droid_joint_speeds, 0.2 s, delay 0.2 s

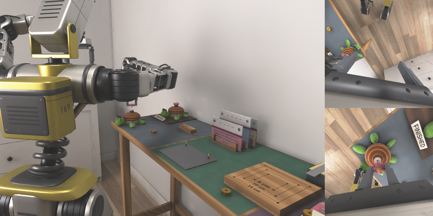R joints 88 21 -78 74 -95 100 33, 523 -97 111, 0 0 -100, 33 -94 0, 33. L joints 136 29 -103 92 -50 99 -118, 389 108 317, 0 0 -100, 0 100 0, 110. Torso joints 365. Base. Camera -662 -463 383, 96 16 -23, 17 -99 0

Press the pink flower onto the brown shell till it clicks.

[-0.07, 0.01, -0.02, -0.01, -0.03, -0.09, -0.01, 0.79, 0.00, 0.00, 0.00, 0.00, 0.00, 0.00, 0.00, 0.00, 0.000, 0.000, 0.000, 0.00]
